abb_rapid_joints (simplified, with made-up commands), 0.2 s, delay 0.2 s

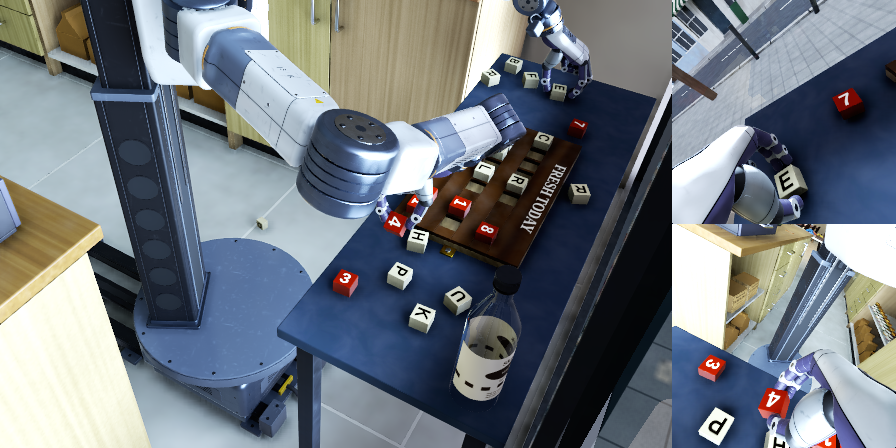R joints 86 56 -105 104 -63 94 79, 367 -282 832, -12 -21 -97, -87 49 0, 26, tips 15 26 124, 23 67 125, 6 67 125, -11 43 56, -22 42 51. L joints 71 27 -80 53 69 -44 12, 753 200 781, 0 0 -100, -96 29 0, 39, tips 15 -20 124, 23 -74 126, 6 -74 125, -10 -40 65, -21 -39 59. Torso joints 634. Base. Camera 257 -1086 1588, 1 72 -69, 100 1 3
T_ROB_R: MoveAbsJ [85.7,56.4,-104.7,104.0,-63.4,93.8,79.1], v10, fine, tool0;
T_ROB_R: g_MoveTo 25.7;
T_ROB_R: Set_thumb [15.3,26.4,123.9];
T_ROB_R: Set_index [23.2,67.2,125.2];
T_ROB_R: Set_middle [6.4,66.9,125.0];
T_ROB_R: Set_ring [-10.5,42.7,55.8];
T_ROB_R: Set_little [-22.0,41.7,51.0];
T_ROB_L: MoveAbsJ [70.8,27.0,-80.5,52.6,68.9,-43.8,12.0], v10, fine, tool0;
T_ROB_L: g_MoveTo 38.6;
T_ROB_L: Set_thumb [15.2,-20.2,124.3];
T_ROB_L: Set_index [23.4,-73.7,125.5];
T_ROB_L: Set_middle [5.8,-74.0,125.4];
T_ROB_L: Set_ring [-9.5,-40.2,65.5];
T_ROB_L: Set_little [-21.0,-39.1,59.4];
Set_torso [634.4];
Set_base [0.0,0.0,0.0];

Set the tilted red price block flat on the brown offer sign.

T_ROB_R: MoveAbsJ [84.4,48.4,-113.5,101.0,-65.1,99.5,91.9], v200, fine, tool0;
T_ROB_R: g_MoveTo 10.8;
T_ROB_R: Set_thumb [15.3,38.4,120.9];
T_ROB_R: Set_index [22.3,62.1,124.1];
T_ROB_R: Set_middle [6.1,60.8,123.0];
T_ROB_R: Set_ring [-10.8,42.5,55.6];
T_ROB_R: Set_little [-21.5,41.7,51.0];
T_ROB_L: MoveAbsJ [71.4,27.2,-82.0,52.7,69.8,-43.2,12.4], v30, fine, tool0;
T_ROB_L: g_MoveTo 38.4;
T_ROB_L: Set_thumb [15.1,-20.0,124.3];
T_ROB_L: Set_index [23.4,-74.1,125.6];
T_ROB_L: Set_middle [5.8,-73.8,125.3];
T_ROB_L: Set_little [-21.6,-39.3,59.2];
